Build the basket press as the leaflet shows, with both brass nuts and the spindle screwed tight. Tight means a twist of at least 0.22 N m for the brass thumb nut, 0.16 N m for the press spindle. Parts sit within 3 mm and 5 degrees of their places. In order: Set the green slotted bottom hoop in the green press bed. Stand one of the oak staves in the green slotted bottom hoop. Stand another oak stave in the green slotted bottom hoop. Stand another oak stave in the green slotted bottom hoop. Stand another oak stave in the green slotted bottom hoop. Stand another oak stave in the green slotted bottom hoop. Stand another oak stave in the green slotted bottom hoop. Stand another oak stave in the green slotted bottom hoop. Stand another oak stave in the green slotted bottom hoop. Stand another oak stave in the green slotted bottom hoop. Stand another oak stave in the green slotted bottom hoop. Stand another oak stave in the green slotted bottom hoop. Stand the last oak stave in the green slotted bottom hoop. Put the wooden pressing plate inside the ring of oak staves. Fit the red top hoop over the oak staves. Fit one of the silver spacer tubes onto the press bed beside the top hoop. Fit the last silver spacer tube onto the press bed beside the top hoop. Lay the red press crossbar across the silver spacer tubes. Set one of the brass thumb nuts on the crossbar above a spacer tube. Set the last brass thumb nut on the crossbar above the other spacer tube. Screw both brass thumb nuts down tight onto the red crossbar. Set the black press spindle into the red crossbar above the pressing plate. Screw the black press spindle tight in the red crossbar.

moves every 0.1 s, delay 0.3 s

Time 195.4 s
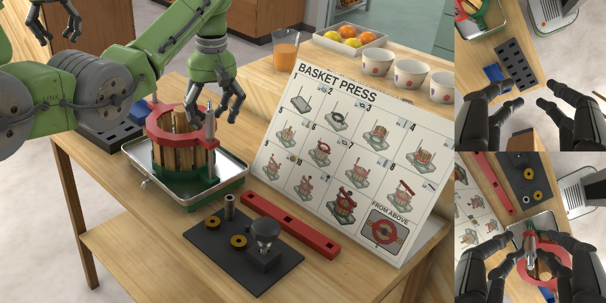C536 R490630458500600500405500468053t519465646i518534647m482516650r482484650e449580394 L396614528500600500405500470053t518534647i518466647m482482647r482519647e372575458

hold
hold
hold
Rm500511500r500488500
Rr500490500
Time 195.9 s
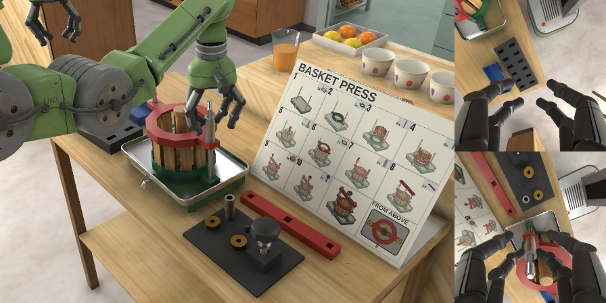C536 R490633458500600501405500468053t519465646i518534647m482516650r482484649e449582393 L395614528500600500405500470053t518534647i518466647m482482647r482519647e372575458

Rm500511500r500490499
Rm500506499r500493499
Rm500501498r500498498
Rm500499498
Rr500501499
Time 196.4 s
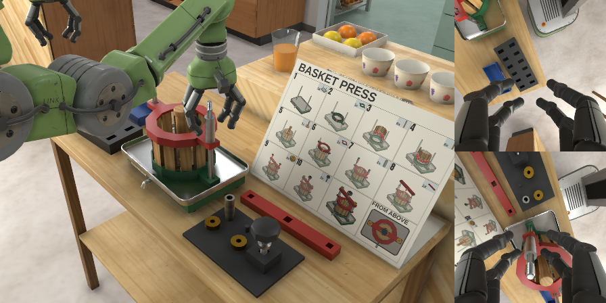C536 R490633458500600501405500468053t519465646i518534647m482527649r482474649e449582393 L395614528500600500405500470053t518534647i518466647m482482647r482519647e372575458

hold
Rm500500499
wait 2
R500487499t500504500i500495500
R500474499r500500499
R500466498t500504500i500495500
R501466495500501500500t500504500i500495499
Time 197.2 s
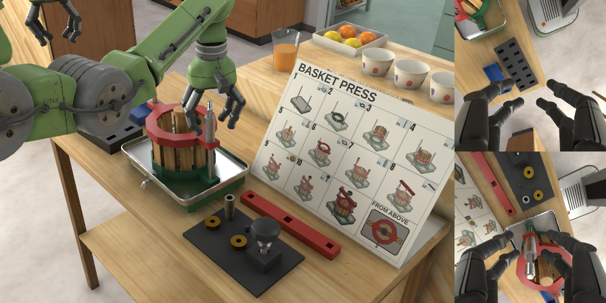C536 R490632458500600501405500468053t519465646i518534647m482526647r482474647e449582393 L395614528500600500405500470053t518534647i518466647m482482647r482519647e372575458

R504479489500503500500t500504500i500496500
R507499481500506500500t499500500i500498500m500498500r500501500
R511518472499510500500t500505499i500491498m500490498r500510498
R514530465499512500500t500502500i500499500m500501500r500500501
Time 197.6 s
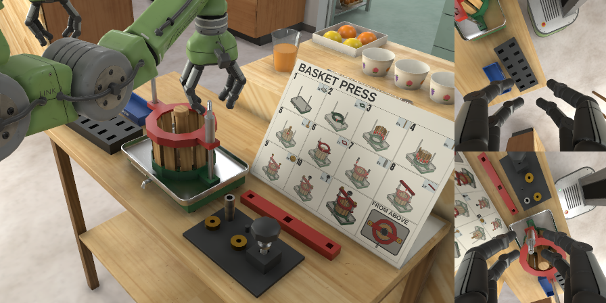C536 R491619457500600502405501469041t519471646i518528646m482526646r482474646e449576394 L395614528500600500405500470053t518534647i518466647m482482647r482519647e372575458

R516536462500512501500t500504500i500494499m500496499r500505499
R514539465500511500500t500499501i500504501m500505501r500495501
R509545476499508500500i500503501
R504551488500504500500
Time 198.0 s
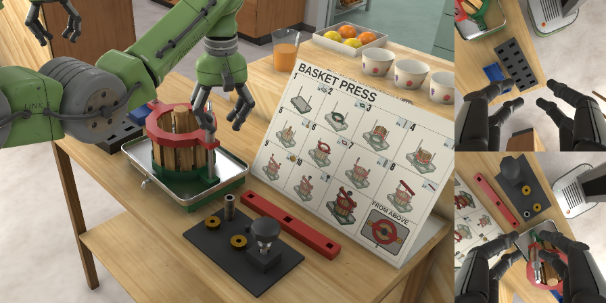C536 R496627444500600501401500484033t518474646i518523646m482522646r482477646e448580387 L395614528500600500405500470053t518534647i518466647m482482647r482519647e372575458

R502553495500502499500
R500551499
R499541500
R499529500
